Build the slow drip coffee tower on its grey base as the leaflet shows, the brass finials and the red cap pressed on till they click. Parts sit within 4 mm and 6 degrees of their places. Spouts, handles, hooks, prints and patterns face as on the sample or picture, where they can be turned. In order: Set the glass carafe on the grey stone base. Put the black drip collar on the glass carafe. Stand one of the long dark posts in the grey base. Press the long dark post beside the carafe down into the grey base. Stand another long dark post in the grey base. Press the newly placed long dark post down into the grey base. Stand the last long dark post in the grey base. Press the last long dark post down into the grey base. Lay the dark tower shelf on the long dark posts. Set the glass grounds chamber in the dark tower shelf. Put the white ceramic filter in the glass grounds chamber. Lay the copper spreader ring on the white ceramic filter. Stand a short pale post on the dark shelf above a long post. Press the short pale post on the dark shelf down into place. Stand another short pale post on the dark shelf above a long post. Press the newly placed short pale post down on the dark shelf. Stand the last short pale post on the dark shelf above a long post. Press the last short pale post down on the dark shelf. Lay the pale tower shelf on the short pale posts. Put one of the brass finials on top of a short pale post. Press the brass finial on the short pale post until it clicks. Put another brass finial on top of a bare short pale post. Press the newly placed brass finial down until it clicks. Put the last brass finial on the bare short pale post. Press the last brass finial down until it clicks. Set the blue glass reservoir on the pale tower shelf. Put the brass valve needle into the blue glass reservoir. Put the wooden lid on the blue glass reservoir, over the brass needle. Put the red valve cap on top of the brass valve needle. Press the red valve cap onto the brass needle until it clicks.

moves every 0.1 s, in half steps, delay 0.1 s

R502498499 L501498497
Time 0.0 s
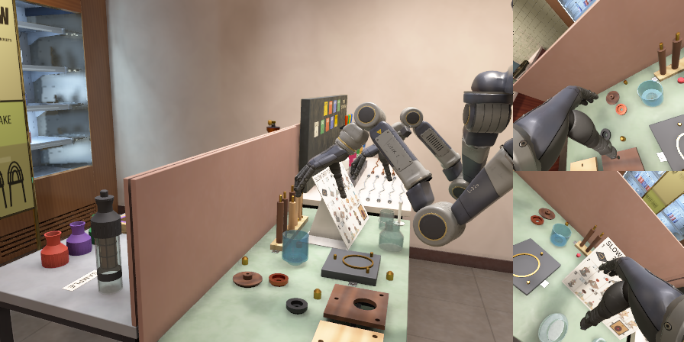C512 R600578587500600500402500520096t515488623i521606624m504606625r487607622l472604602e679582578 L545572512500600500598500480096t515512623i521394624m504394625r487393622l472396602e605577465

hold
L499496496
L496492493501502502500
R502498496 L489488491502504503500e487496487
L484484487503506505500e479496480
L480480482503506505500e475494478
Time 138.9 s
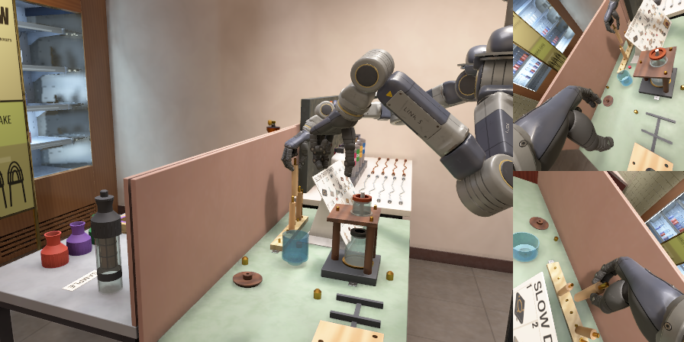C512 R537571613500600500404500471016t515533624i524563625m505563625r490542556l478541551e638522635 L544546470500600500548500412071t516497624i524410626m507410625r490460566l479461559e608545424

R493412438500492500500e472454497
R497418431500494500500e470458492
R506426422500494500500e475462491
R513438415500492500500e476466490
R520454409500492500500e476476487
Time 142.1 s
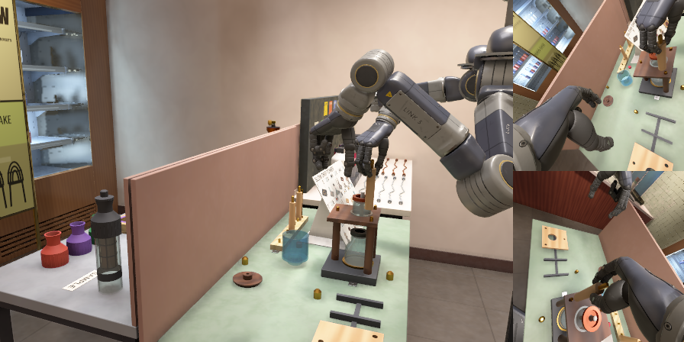C512 R582562522500600498414499449016t515532624i523563625m506563625r490543556l478542551e614513615 L544546470500600500548500412071t516497624i524410626m507410625r490460566l479461559e608545424

R513520502
R508514500499500501500
R503508500
R503508500
R501508501
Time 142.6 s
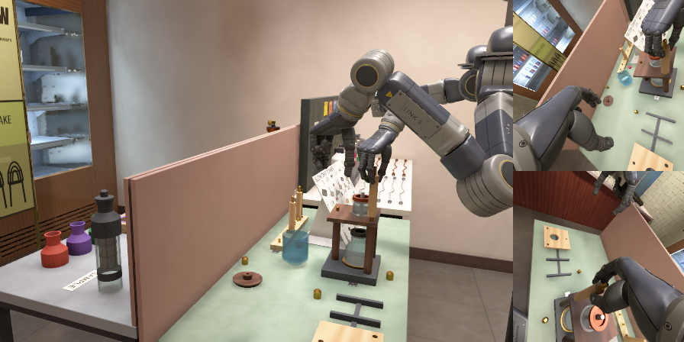C512 R583565522499600498414498449016t515532624i523563625m506563625r490543556l478542551e615517616 L544546470500600500548500412071t516497624i524410626m507410625r490460566l479461559e608545424

R503508503
R504508502
R504508502
Rt501517494i499490497
Rm500492497
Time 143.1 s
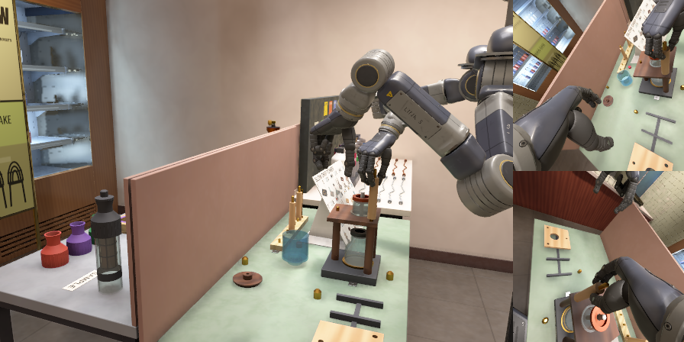C512 R583566522499600497414498449016t515532624i523563625m506563624r490543556l478542551e616518616 L545546470500600500548500412071t516497624i524410626m507410625r490460566l479461559e608545425

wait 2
Rt500509498i499495499m500496499
R504502502t500500501i499500500m500499500
Rt500498500i500501500m500501500
Rt500498500i500503500m500503500
Rt500497499i500504500m500504500
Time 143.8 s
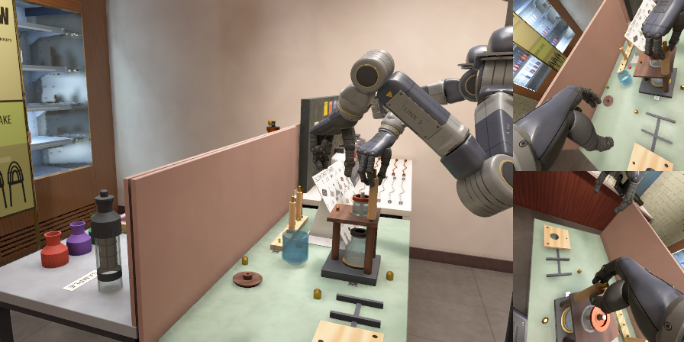C512 R583566522499600497414498449019t515530624i523564625m506564625r490543556l478542551e616518616 L544546470500600500548500412071t516497624i524410626m507410625r490460566l479461559e608545425

Rt500491500i500508500m500509500r500499502l500499501
Rt500485500i500513500m500514500r500496504l501498505
Rr500499505l500499504
Ri500507500r500499503l501498504
Ri500503500r500501505l501499504
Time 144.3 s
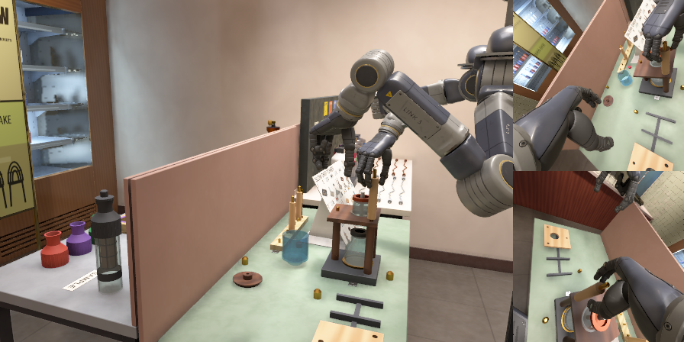C512 R583567522499600498414498449049t515515624i524578625m506579625r490541560l478540555e616518616 L544546470500600500548500412071t516497624i524410626m507410625r490460566l479461559e608545424

R501498501l501499504
hold
R503486500r500500502e496484501
R504462502l500500501
R499442499r500499501
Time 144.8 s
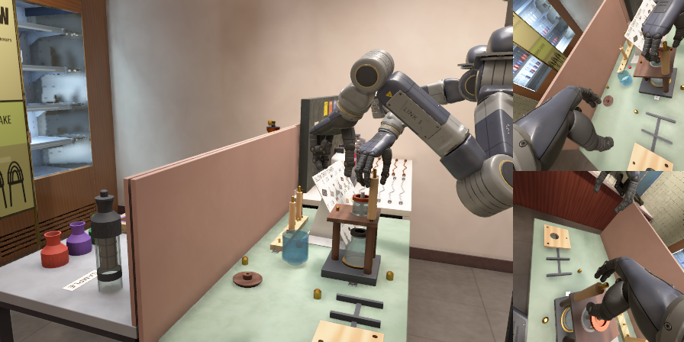C512 R583564522499600498414498449051t515514624i524580625m506580625r490541565l479539559e615515616 L544546470500600500548500412071t516497624i524410626m507410625r490460566l479461559e608545425

R490432493r500499501
R478446485501500499500
R467474479504500499500e478474471
R469496482504500499500e482484473
R485506490
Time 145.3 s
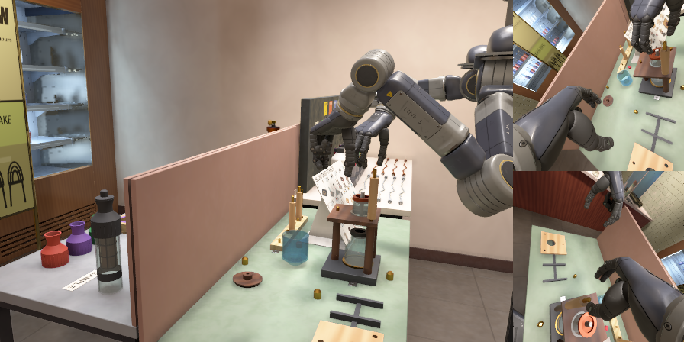C512 R577552519500600500414500449051t515514624i524580625m506580625r490540566l479539560e610507610 L544546470500600500548500412071t516497624i524410626m507410625r490460566l479461559e608545425

R497508497
R501506501
R503506503
R503508503
R504512502
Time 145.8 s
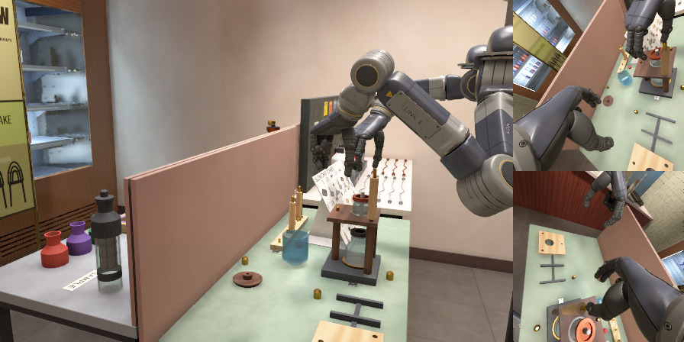C512 R576554518500600500414500449051t515514624i524580625m506580625r490540566l479539560e610509610 L544546470500600500548500412071t516497624i524410626m507410625r490460566l479461559e608545425

R504520502
R506526503
R504530504t501500501m501500501
R504530504
hold
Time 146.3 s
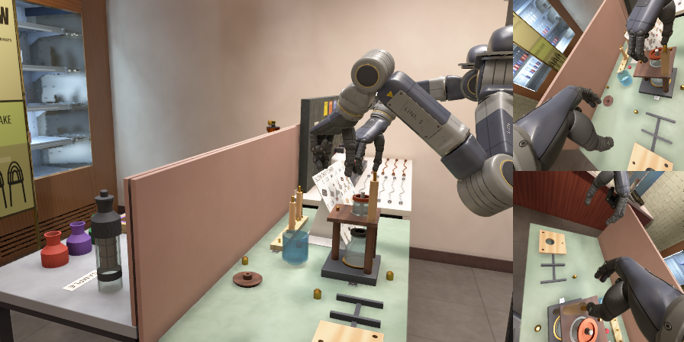C512 R576556518500600500414500449051t514514624i524580625m506580625r490540566l479539560e610510609 L545546470500600500548500412071t516497624i524410626m507410625r490460566l479461559e608545425

hold
Rt502499501
Rt503499501
R503522506t502502500i500499500m500498499
R503506506t502508500i500496500m499495499r500500498l500500499
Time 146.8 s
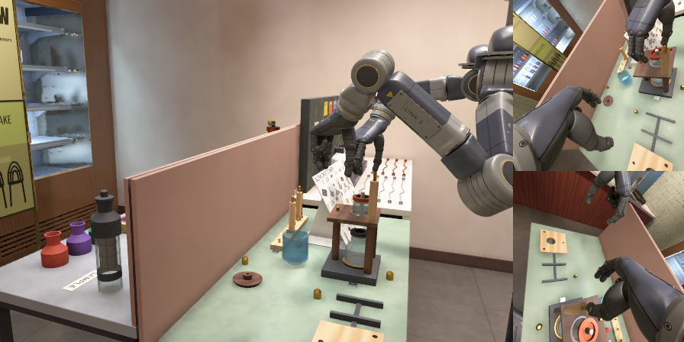C512 R576557517502600501414502449051t514514624i524580625m507580626r490540566l479539560e610510609 L545546470500600500548500412071t516497624i524410626m507410625r490460566l479461559e608545425

R501484507t502514499i500493499m499493498r500500497l501500497e503490509
R498458510t501516498i499492499m500493498r500500497e503474511
R485460525t500495501i500502501m500503501r500500502l500500501
R465490553i500505501r500500502l500500502
R449518571499502501500
